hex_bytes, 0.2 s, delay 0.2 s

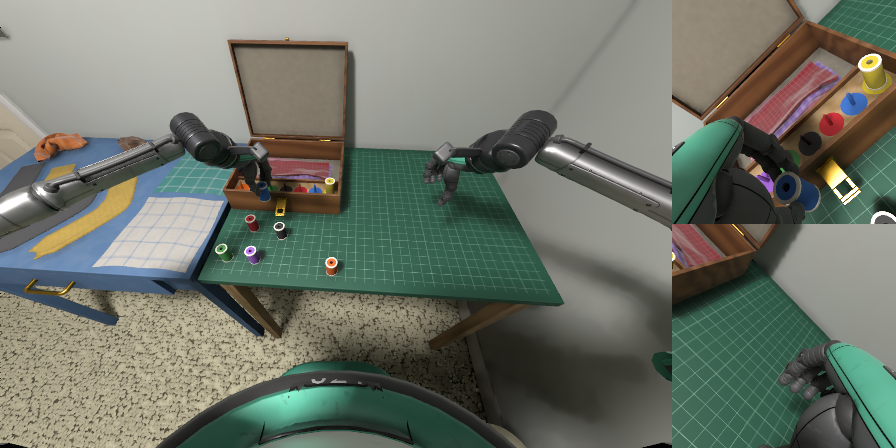R 239 374 395, 0 100 1, -14 -1 99, 60, tips 15 9 124, 21 84 125, 4 85 126, -13 85 122, -28 87 110. L -196 404 442, 1 100 -1, -22 -1 -97, 22, tips 14 -26 124, 24 -63 126, 6 -64 125, -10 -42 56, -22 -42 51. Base. Head 0 48. Camera 548, 0 79 61, 100 0 0

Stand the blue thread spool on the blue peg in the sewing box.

8008008008008008005FA8008008008008008008008008008008008008008008008FB7188098108007B3EBE800800800800800800800800800800800800800800800800800800800800
